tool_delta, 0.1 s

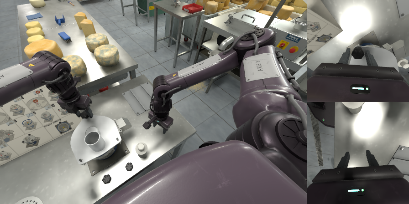R 34 627 315, 0 100 0, -78 0 63, 52. L -320 527 332, 0 100 0, 100 0 -8, 47. Base. Camera 709, 0 79 61, 100 0 0

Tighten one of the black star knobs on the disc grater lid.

L500500501500500444500 B500500500
